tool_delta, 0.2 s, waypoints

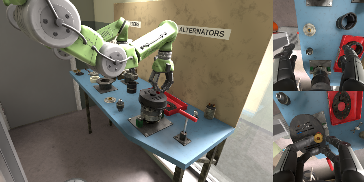R 127 308 672, 0 100 0, 95 0 32, 19, tips 18 -18 146, 18 18 146, -18 6 142, -18 -6 142. L -73 305 870, 0 100 0, 82 0 57, 126, tips 19 74 147, 18 -73 147, -18 -73 147, -18 74 147. Base. Camera 500, 2 43 90, 100 -4 0

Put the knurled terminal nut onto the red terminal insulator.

R501496502500500530485t500515494i500479491m500493496r500508496 L500500500500500500500t500500500i500500500m500500500r500501500 B500500500
